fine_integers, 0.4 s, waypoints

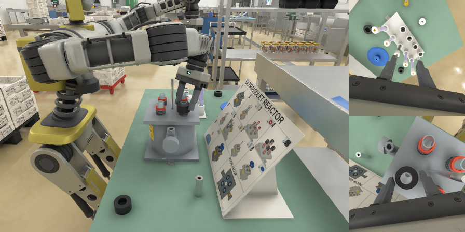R 388 -41 202, -25 -23 -94, -69 73 0, 57. L 420 380 331, 0 0 -100, -64 77 0, 44. Base. Camera 370 -763 523, -2 89 -45, 100 3 1
38783,-4083,20214,10365,-26100,1780,5722,42017,38039,33086,10766,-29514,58,4399,0,0,0

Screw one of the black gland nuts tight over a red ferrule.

38846,-4240,20247,6020,-27294,1030,1722,42018,38030,33095,10766,-29514,63,4399,-7,-2,0
